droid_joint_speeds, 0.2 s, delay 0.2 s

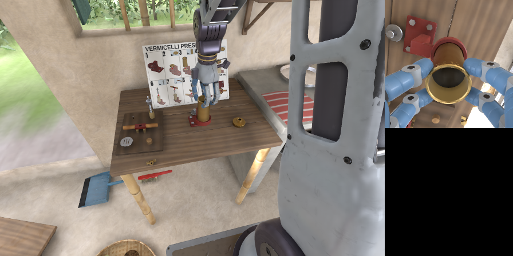R joints -2 23 109 0 49 165, 810 17 183, 0 0 -100, -96 -28 0, 32, tips 19 -24 146, 18 24 146, -18 24 146, -18 -25 146. Torso joints 356. Camera 309 173 568, 68 -15 -72, -21 -98 0

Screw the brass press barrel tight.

[0.00, -0.02, 0.02, 0.00, -0.04, -1.92, 0.72, 0.001, -0.005, 0.002, 0.000, 0.010, 0.002, 0.000, 0.005, 0.001, 0.000, -0.005, -0.003, 0.000]
